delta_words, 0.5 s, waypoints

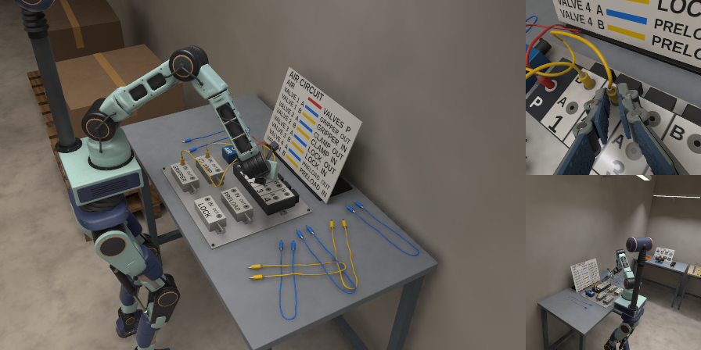R 36 1081 1423, 19 65 73, 96 5 -29, 13. Base. Camera 1161, 0 61 79, 100 -1 0

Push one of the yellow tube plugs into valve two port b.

R down 11 away 1 tipnear 1 tipleft 1 close 13 B500500500
